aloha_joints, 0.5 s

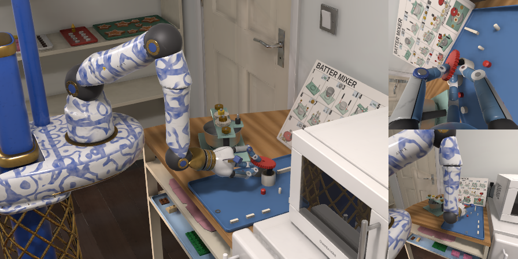R joints 57 55 -1 127 124 72 -1, 468 -282 882, 94 -3 -33, -33 1 -94, 3, tips 0 -15 146, 6 3 146, -5 3 146. Torso joints 564. Base. Camera -266 -1564 1753, 35 82 -45, 91 -41 -4
[0.997, 0.952, -0.015, 2.214, 2.170, 1.255, -0.014, 0.02, 0.000, -0.015, 0.146, 0.006, 0.003, 0.146, -0.005, 0.003, 0.146, 0.564, 0.000, 0.000, 0.000]

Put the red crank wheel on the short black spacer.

[0.944, 0.743, -0.008, 2.328, 2.284, 1.100, 0.064, 0.04, 0.000, 0.001, 0.138, -0.013, -0.008, 0.132, 0.014, -0.008, 0.131, 0.564, 0.000, 0.000, 0.000]
